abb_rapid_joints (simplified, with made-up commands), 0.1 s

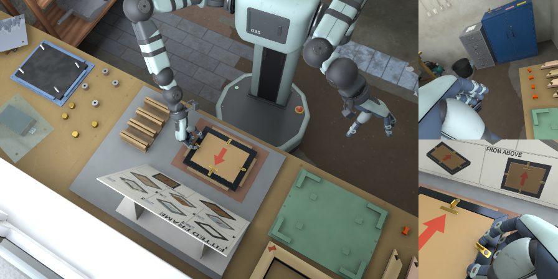R joints 119 32 26 109 0 8 3, 515 -99 42, -12 66 -74, 96 -10 -26, 12, tips 13 20 105, 20 59 105, 5 30 61, -8 34 56. L joints 168 4 8 98 77 -39 64, 439 385 384, 38 18 -91, 43 -90 0, 81, tips 13 10 103, 18 -89 104, 3 -89 105, -11 -90 102. Torso joints 681. Base. Camera 934 213 1265, -33 -21 -92, -41 91 -6
T_ROB_R: MoveAbsJ [118.8,31.8,25.7,109.4,-0.4,8.4,2.7], v10, fine, tool0;
T_ROB_R: g_MoveTo 12.1;
T_ROB_R: Set_thumb [12.7,19.9,104.7];
T_ROB_R: Set_index [19.8,59.0,105.4];
T_ROB_R: Set_middle [4.7,30.2,61.0];
T_ROB_R: Set_ring [-8.2,33.8,55.8];
T_ROB_L: MoveAbsJ [168.4,3.6,8.4,98.2,76.7,-39.2,63.6], v10, fine, tool0;
T_ROB_L: g_MoveTo 80.6;
T_ROB_L: Set_thumb [12.6,10.3,103.3];
T_ROB_L: Set_index [17.8,-89.0,104.3];
T_ROB_L: Set_middle [3.3,-89.5,105.3];
T_ROB_L: Set_ring [-10.6,-90.1,102.1];
Set_torso [680.6];
Set_base [0.0,0.0,0.0];

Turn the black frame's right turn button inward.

T_ROB_R: MoveAbsJ [118.8,31.6,25.9,110.0,-0.2,9.0,3.0], v30, fine, tool0;
T_ROB_R: g_MoveTo 11.4;
T_ROB_R: Set_thumb [12.7,20.0,104.7];
T_ROB_R: Set_index [20.0,58.4,105.6];
T_ROB_R: Set_middle [4.8,30.3,61.0];
T_ROB_R: Set_ring [-8.2,33.7,56.4];
Set_base [0.0,-0.1,0.0];
